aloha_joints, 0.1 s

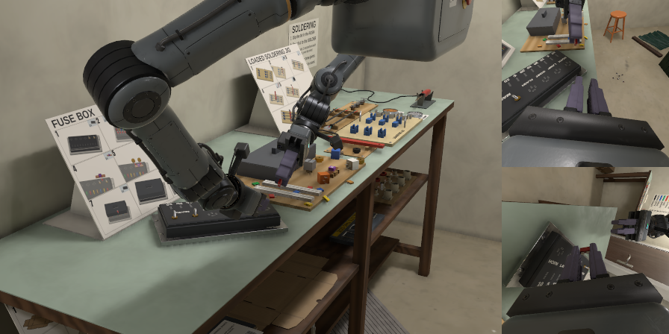R joints 48 63 -103 108 -16 17 103, 296 -142 127, 0 82 -58, -28 55 78, 18. L joints 55 46 -121 106 6 11 -155, 274 18 126, -1 -89 -45, -97 11 -20, 14. Torso joints 632. Base. Camera -329 1161 649, 45 -83 -33, -88 -48 1
[0.953, 0.797, -2.114, 1.858, 0.098, 0.193, -2.713, 0.14, 0.838, 1.107, -1.803, 1.889, -0.272, 0.289, 1.795, 0.19, 0.632, 0.000, 0.000, 0.000]

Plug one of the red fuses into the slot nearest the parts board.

[0.765, 0.715, -2.031, 1.663, 0.274, 0.478, -2.610, 0.14, 0.727, 1.081, -1.782, 1.839, -0.087, 0.540, 1.913, 0.15, 0.632, 0.000, 0.000, 0.000]
